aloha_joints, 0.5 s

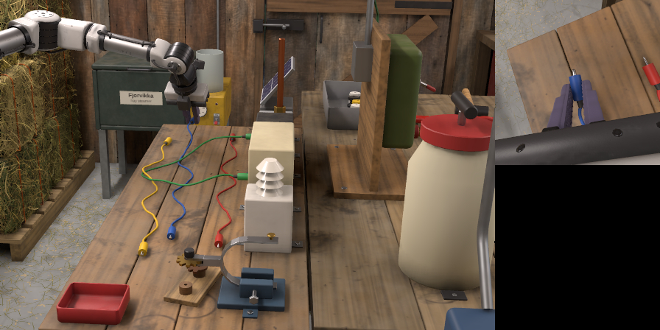R joints -76 96 101 88 -65 -81 -95, 738 419 57, 10 49 -86, 98 -20 0, 14. Torso joints 683. Camera 917 -1413 605, -1 94 -35, 100 2 1
[-1.326, 1.667, 1.757, 1.530, -1.142, -1.408, -1.651, 0.13, 0.683]

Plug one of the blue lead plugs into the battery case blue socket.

[-1.338, 1.692, 1.715, 1.807, -1.131, -1.273, -1.391, 0.00, 0.684]
